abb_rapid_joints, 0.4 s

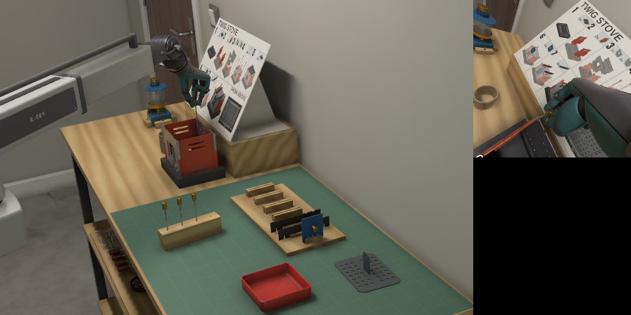R joints -14 91 266 -5 -54 8, 883 204 193, 0 0 -100, 99 12 0, 3, tips 15 38 122, 24 56 121, 6 56 122, -8 29 65, -17 31 57. Torso joints 706. Base. Camera -549 -1551 964, 61 68 -39, 71 -69 -9
MoveAbsJ [-13.5,90.6,266.1,-4.6,-54.1,8.1], vmax, fine, tool0;
g_MoveTo 2.6;
Set_thumb [15.1,37.9,121.6];
Set_index [24.5,55.5,121.4];
Set_middle [5.6,55.6,122.4];
Set_ring [-8.1,28.8,64.5];
Set_little [-16.8,30.8,56.7];
Set_torso [706.4];
Set_base [0.0,0.0,0.0];

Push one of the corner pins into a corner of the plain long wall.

MoveAbsJ [-13.5,87.7,266.6,-4.8,-51.1,8.5], vmax, fine, tool0;
g_MoveTo 0.6;
Set_thumb [16.1,47.6,117.7];
Set_index [23.5,51.8,120.4];
Set_middle [5.5,51.1,120.5];
Set_ring [-8.7,29.2,63.1];
Set_little [-15.9,30.9,57.3];
Set_base [0.1,0.1,0.0];
